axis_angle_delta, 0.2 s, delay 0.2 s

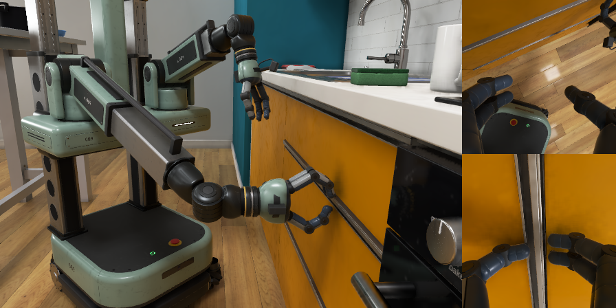R 836 -50 640, 71 71 0, 0 0 100, 20, tips 0 -19 129, 12 18 131, -12 18 131. L 540 83 762, 32 -5 -95, 29 -94 15, 65, tips 0 42 142, 12 -41 143, -12 -41 143. Camera 1109 -650 902, -65 72 -26, 74 67 1

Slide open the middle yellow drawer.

right position: 0.7 0.7 -0.1; gripper: 2.0; thumb: 0.0 0.0 0.0; index: 0.0 0.0 0.0; middle: 0.0 0.0 0.0
left position: 0.0 0.0 0.0; gripper: 6.6; thumb: 0.0 0.0 0.0; middle: 0.0 0.0 0.0
